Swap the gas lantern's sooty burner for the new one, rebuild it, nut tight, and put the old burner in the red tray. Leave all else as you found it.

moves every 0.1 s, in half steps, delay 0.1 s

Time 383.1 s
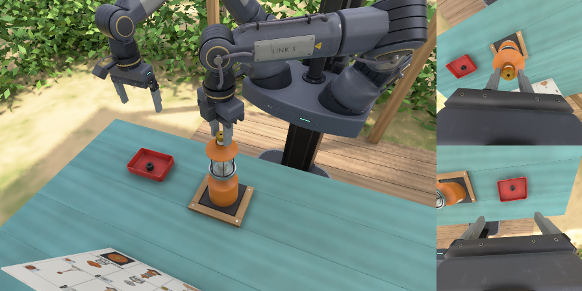C546 R442611400500600500409500541110e492527456 L499611363500600500562500422037e578546365

L503498504500496500500
L503498504500460500500
L504498502500414500500e498494508
L502498501500386500500
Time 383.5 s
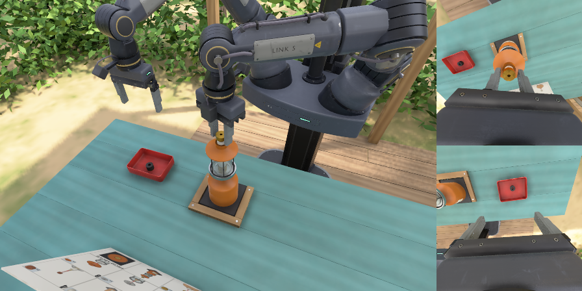C546 R442611400500600500409500541110e492527456 L499611363500600500582500442037e578545366

L502498501500378500500
L502498501499380502500
L504498500500378500500
L502498501500378500500
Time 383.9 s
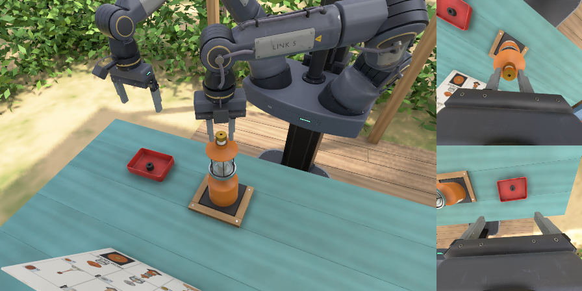C546 R442611400500600500409500541110e492527456 L499610363500600500596500527037e577541370

L502498501500380500500
L502498501500380500500
L504498500500378500500
L504498500500378500500e493490517
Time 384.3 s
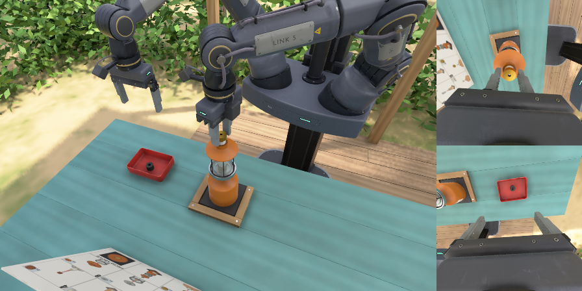C546 R442611400500600500409500541110e492527456 L499610363500600500543500590037e576538374

L502498501500378500500
L502498501500380500500
L502498501500378500500
L504498502500380500500
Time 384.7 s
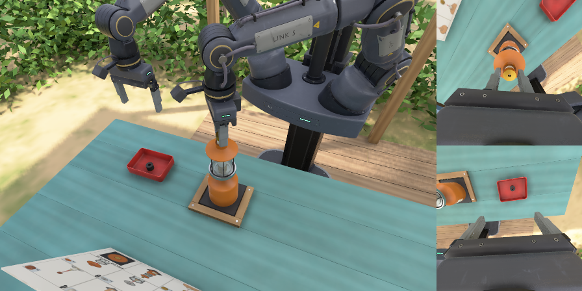C546 R442611400500600500409500541110e492527456 L499610363500600500468500595037e575536378

L504498502500378500500
L504498502500378500500
L503498499500380500463
L503498499500418500500
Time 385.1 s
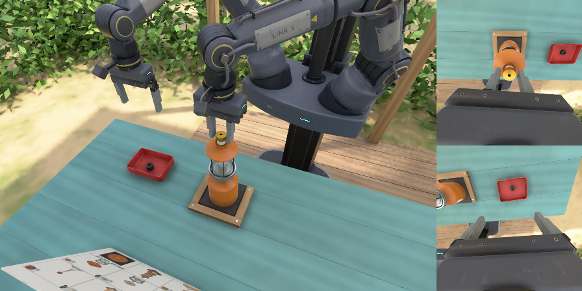C546 R442611400500600500409500541110e492527456 L499610363500600500404500527037e573533385

L502498501500464500500
hold
hold
hold
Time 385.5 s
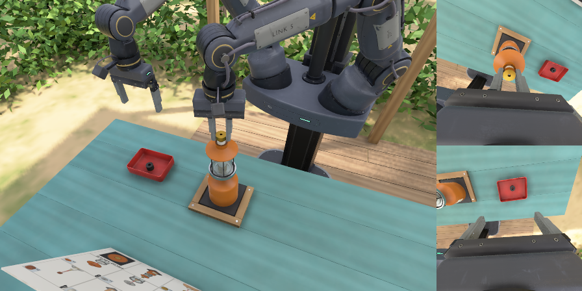C546 R442611400500600500409500541110e492527456 L499610363500600500401500511025e572533386

L504498500499502502500
L504498500499536502500
L503498499500582500500e507510474
L502498501500608500500
L504498500500616500500
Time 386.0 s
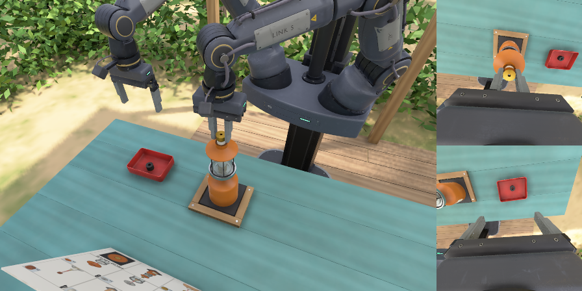C546 R442610400500600500409500541110e492527456 L499610363500600500417500556025e574534382

L504498500500612500500
L504498500500616500500
L504498500500616500500
L504498500500614500500
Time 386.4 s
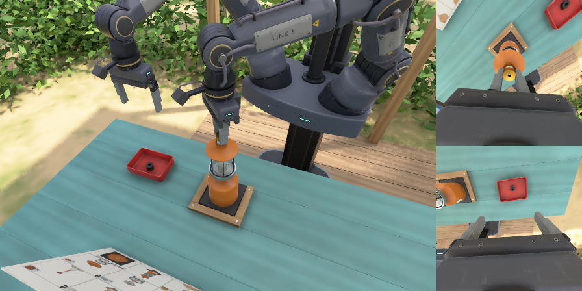C546 R441611400500600500409500541110e492527456 L499610363500600500484500599025e575536377

L504500500500614500500
L504500500500616500500
L504500500500614500500
L504500500500616500500
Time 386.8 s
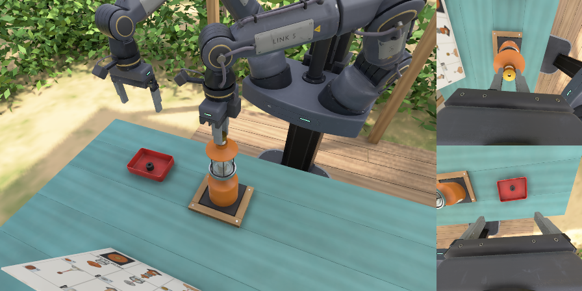C546 R442611400500600500409500541110e492527456 L499610363500600500561500579025e576539373

L503500499500616500500e502524474
L503500499500612500500
L503500499500588500500
L503500499500558500500
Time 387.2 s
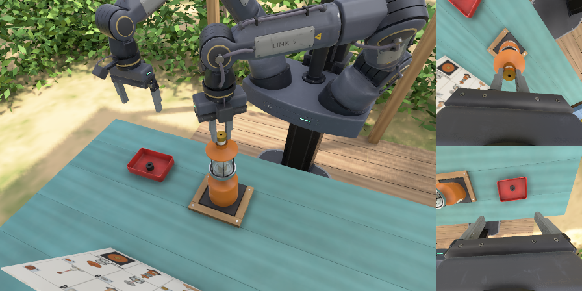C546 R442611400500600500409500541110e492527456 L499610363500600500599500515025e577542369

L503500499500542500500
L503500499500538500500
L503500499500536500500
L503500499500536500500
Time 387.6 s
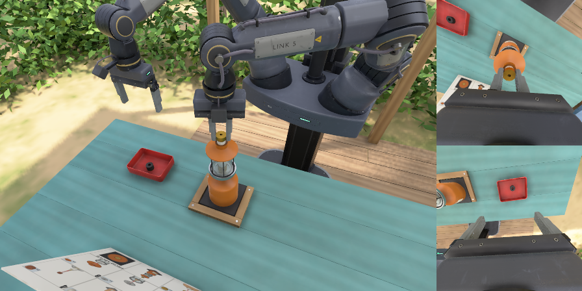C546 R442611400500600500409500541110e492527456 L499610363500600500599500487025e577543368

L503500499500536500500
L503498499500536500500
L503498499500530500500
L503500499500520500500
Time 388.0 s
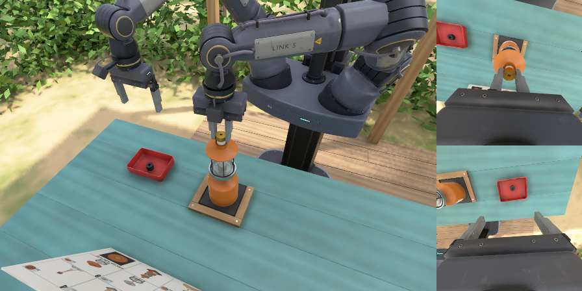C546 R442611400500600500409500541110e492527456 L499610363500600500594500466025e577544367

L504498502500498500500
hold
hold
hold
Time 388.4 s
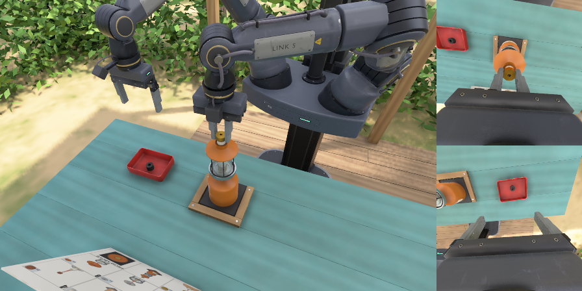C546 R442611400500600500409500541110e492527456 L499610363500600500593500464025e577544367

hold
L503498499500498500520
hold
hold
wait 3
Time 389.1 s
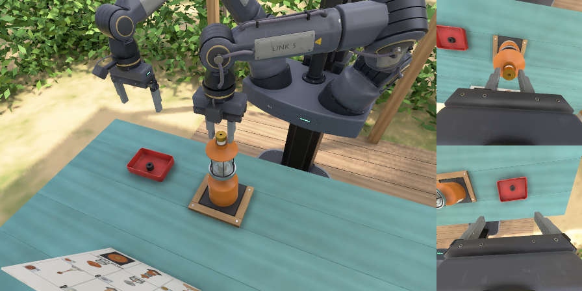C546 R442611400500600500409500541110e492527456 L499610363500600500593500464045e577544367

L503498504500500500540
L503486504500500500540
L504470502500500500540
L507444499499500502537
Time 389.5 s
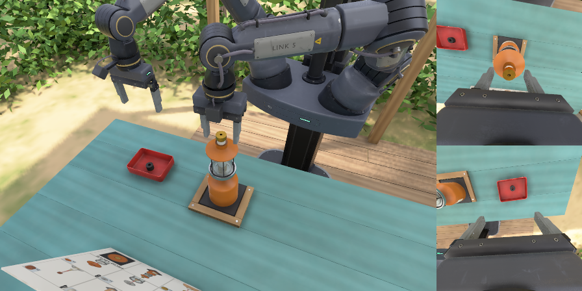C546 R442611400500600500409500541110e492527456 L499609363500600500593500464081e577543368

L516426499
L541432499
L571452498
L592476496
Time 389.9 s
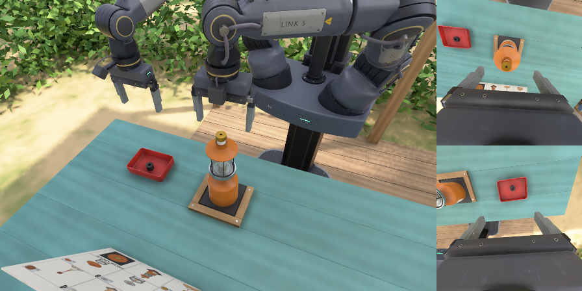C546 R441611400500600500409500541110e492527456 L505596363500600500593500464110e586536369

L599492495
L599498495
L594498497
L575498498
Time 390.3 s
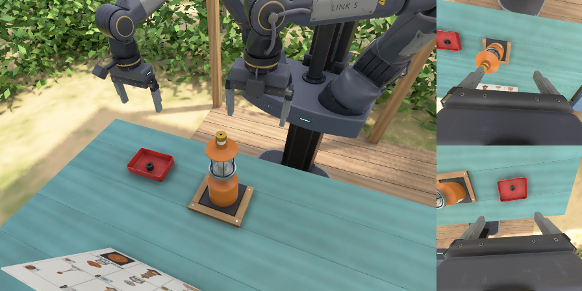C546 R442611400500600500409500541110e492527456 L524594362499600500593500464110e605529369

L555500499
L530500500501500498500
hold
hold
